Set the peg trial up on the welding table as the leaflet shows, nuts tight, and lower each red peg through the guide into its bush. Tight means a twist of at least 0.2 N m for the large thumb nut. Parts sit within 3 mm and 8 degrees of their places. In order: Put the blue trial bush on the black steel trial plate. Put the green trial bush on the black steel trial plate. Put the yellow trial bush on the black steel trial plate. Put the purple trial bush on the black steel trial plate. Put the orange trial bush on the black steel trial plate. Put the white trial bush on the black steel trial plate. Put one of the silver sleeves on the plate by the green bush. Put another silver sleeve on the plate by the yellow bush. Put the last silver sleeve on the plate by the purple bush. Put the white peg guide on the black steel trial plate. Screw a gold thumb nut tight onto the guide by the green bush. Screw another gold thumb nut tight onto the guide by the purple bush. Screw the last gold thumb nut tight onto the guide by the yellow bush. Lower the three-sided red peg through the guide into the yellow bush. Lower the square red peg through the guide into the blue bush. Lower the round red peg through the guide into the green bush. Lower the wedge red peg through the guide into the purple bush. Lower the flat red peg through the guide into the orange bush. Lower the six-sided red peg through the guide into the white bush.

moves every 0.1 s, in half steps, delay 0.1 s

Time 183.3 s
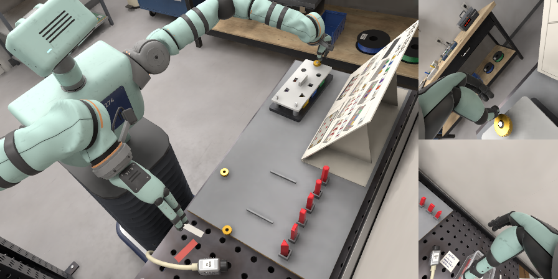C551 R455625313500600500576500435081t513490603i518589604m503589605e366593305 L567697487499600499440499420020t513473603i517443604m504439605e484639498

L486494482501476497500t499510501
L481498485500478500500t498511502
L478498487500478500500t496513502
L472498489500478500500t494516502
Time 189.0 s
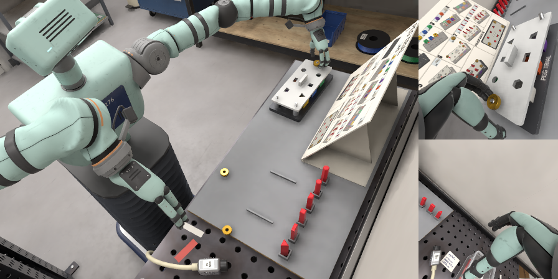C551 R455625314500600500576500435081t513490603i518589604m503589605e366593305 L562697481500600499463500593049t506500603i518438605m503438605e483647500

Lt506488501
Lt503494500
hold
hold
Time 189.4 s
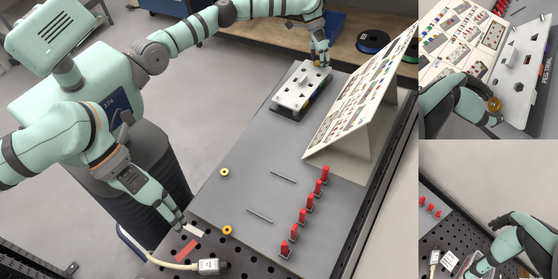C551 R454625313500600500576500435081t513490603i518589604m503589605e365593305 L561697481500600500464500593034t512485605i518438605m503438605e483647500

Le501510497
hold
hold
hold
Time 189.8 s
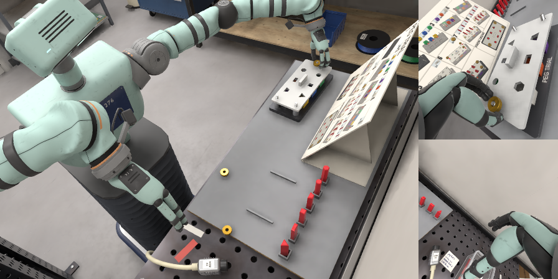C551 R454625313500600500576500435081t513490603i518589604m503589605e365593305 L561697481500600500464500593033t512484605i518438605m503438605e483648500

hold
hold
R496490500 L496488500e503512496
R494472501499500498500e499478507 L496472500499500498500e500514496
R493458504e498464510 L496458500e500504491
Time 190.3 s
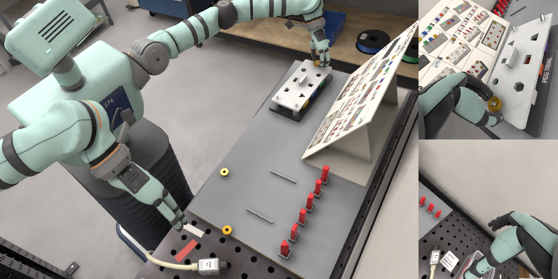C551 R454624313500600500576500435081t513490603i518589604m503589605e365592305 L561696481500600500464500593033t512484605i518438605m503438605e483649500

R493456504e501460511 L494456501e503496483
R497470499e504466507 L494466501e507496478
R500488496501500502500 L496484497503500501500e507504478
R502500495 L498498496e506510486
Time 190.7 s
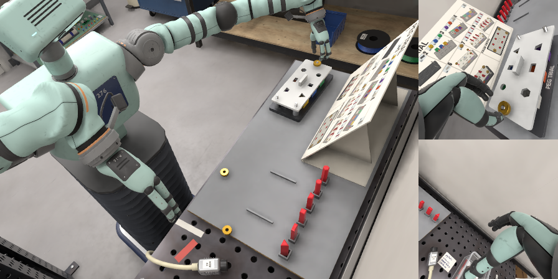C551 R454615314501600499576499435081t513490603i518589604m503589605e364584307 L561688481501600499464501593033t512484605i518438605m503438605e483648498

hold
hold
hold
L484494490499502498500
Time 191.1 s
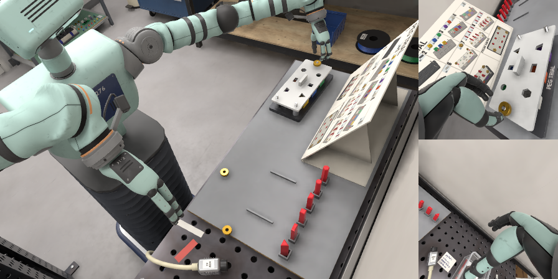C551 R455616313499600500576500435081t513490603i518589604m503589605e365583307 L561688480500600500464500593033t512484605i518438605m503438605e483650497

R494496501 L471496474
L454498454500504500500
L437500433500508500500
L425502424498510501500
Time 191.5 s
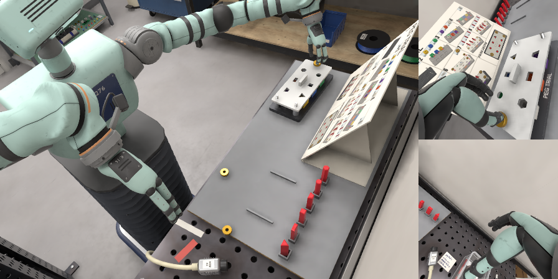C551 R454616313500600500576500435081t513490603i518589604m503589605e365583307 L556688475501600501465500594033t512484605i518438605m503438605e478652503

L422500421496510502500
L421500419498510501500
L423500418498510501500
L423500420496510502500
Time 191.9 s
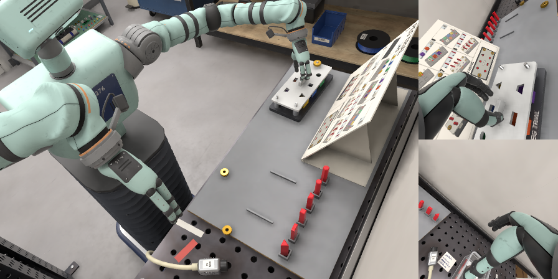C551 R454616313500600500576500435081t513490603i518589604m503589605e365583307 L540689458501600501472499596033t513484605i518438605m503438605e470655511

L423500420497510504500
L423502418499510503500
L423502418498510501500t500503500i500497500m500497500
L421500419498510501500
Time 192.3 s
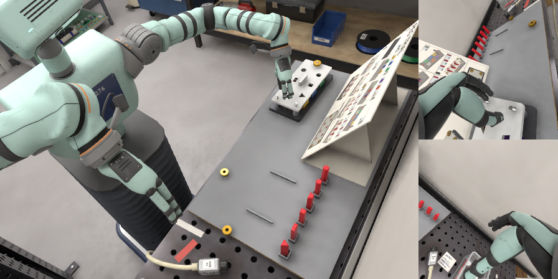C551 R454616313500600500576500435081t513490603i518589604m503589605e365583307 L523690440500600501479499598033t513484605i518438605m503438605e468655512

L421500419498508501500i500497500e516508483
L423500418498508501500e521512476
L423500418498510501500e528512468
L423500418498510501500e533516459
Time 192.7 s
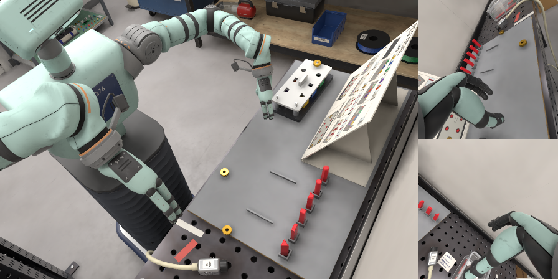C551 R454616313500600500576500435081t513490603i518589604m503589605e365583307 L507691422501600501485499599039t512487605i518435605m503435605e471656509

L423500418498510501500e534524451
L423500418498510501500e535528442
L423500418498510501500e536534430
L423500418498510501500e534540420
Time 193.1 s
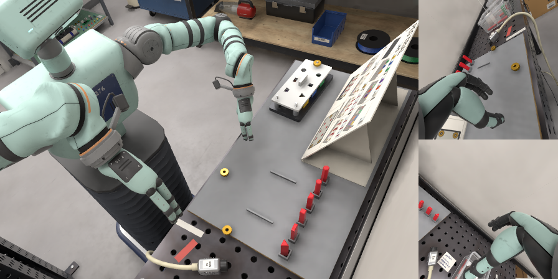C551 R454616313500600500576500435081t513490603i518589604m503589605e365583308 L490692404501600501493499600039t512487605i518435605m503435605e479660498

L424502422498510501500e528540414
L435510434498508501500e517540424
L450518449498506501500e505538439
L469520469
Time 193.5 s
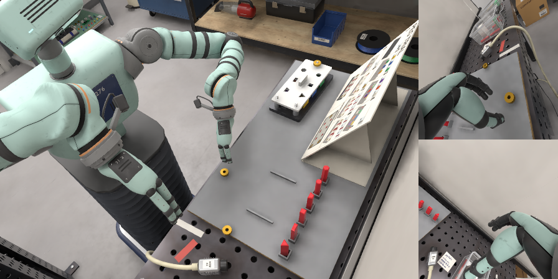C551 R454616313500600500576500435081t513490603i518589604m503589605e365583308 L475694388500600500499500600039t512487605i518435605m503435605e485668481

L486516489
L495508498
hold
L498498501
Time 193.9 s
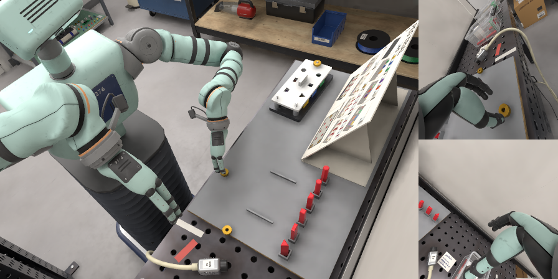C551 R454616313500600500576500435081t513490603i518589604m503589605e365583308 L471698383500600500501500600039t512487605i518435605m503435605e484673476

hold
hold
hold
L500504500
L502512499
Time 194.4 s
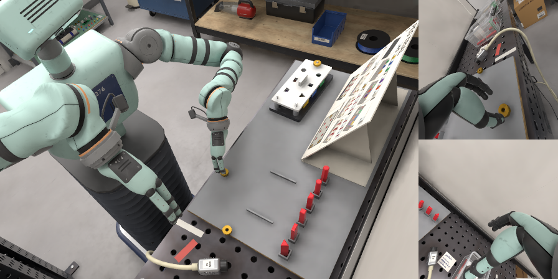C551 R454616313500600500576500435081t513490603i518589604m503589605e365583307 L471698383500600500501500600039t512487605i518435605m503435605e484673477

L502522499
L502530499
L500534500501500497500
L497530499t500496500i500503500m500503500
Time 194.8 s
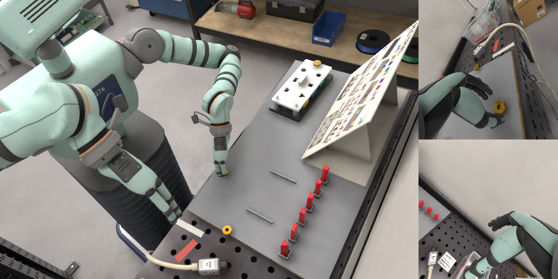C551 R454616313500600500576500435081t513490603i518589604m503589605e365583307 L472705383500600500501500600039t512487605i518435605m503435605e482676477

L498522501i500502500m500501500
L498514501t501491499i500505500m500502500
Lt500499500i500501500
Lt500494499i500505499m500503500
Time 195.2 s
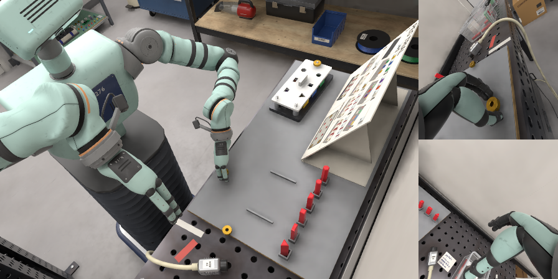C551 R454616313500600500576500435081t513490603i518589604m503589605e365583307 L472710383501600500501500600031t513481604i518438605m503437605e480679478

Lt500499500i500503500
Lt500497500i500505500m500507500
Lt500498500m500505500
Lt500497500i500505500m500505500
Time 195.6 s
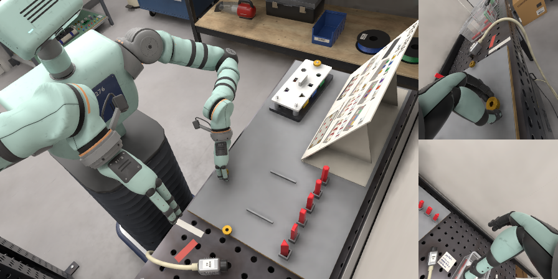C551 R454616313500600500576500435081t513490603i518589604m503589605e365583307 L472710383501600500501500600024t513479604i518442605m503442605e479679478

L498498501t500497500i500505500m500505500
Li500502500m500501500
Lt501491498i500505498m500502499
Lt501485496i500508497m500503498
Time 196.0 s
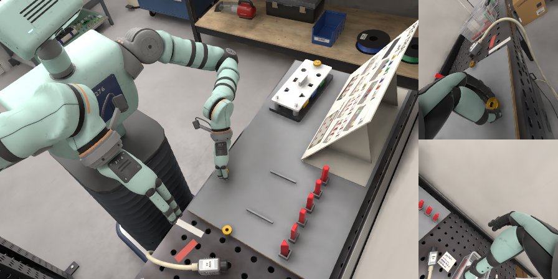C551 R454616313500600500576500435081t513490603i518589604m503589605e365583307 L472710383501600500501500600021t513478604i518444606m503444606e479679478

L498496501t501485495i500509497m501504498
L498492501t501484495i499510497m501506498
L498484501t501485496
L497472499
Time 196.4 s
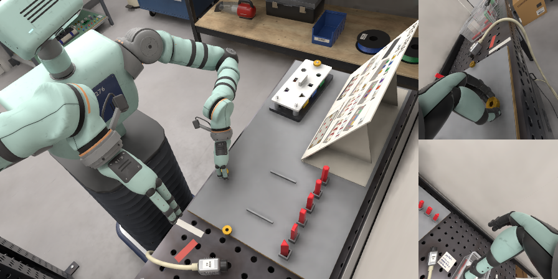C551 R454616313500600500576500435081t513490603i518589604m503589605e365583307 L472709383501600500501500600019t513476604i518445605m504444605e480679478

L497460499e512486492
L498458501e512484494
L498462501
L498478501
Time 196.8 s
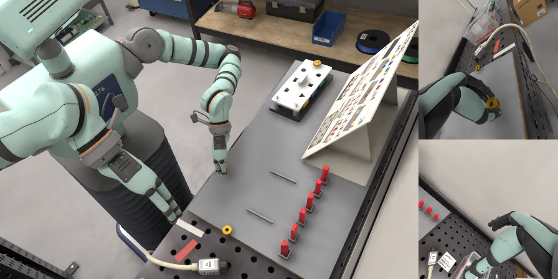C551 R454616313500600500576500435081t513490603i518589604m503589605e365583307 L472701383501600500501500600019t513476604i518445605m504445605e482676477

L498492501
hold
hold
L506494512500488500500
L519492529500472500500
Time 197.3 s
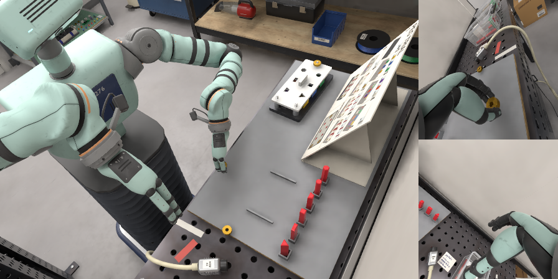C551 R454616313500600500576500435081t513490603i518589604m503589605e365583307 L472700383501600500499500600019t513476604i518445605m504445605e483674476

L537488551500452500500
L554486571500432500500e484476566
L561484581500422500500e482472565
L565482584500416500500e483466560
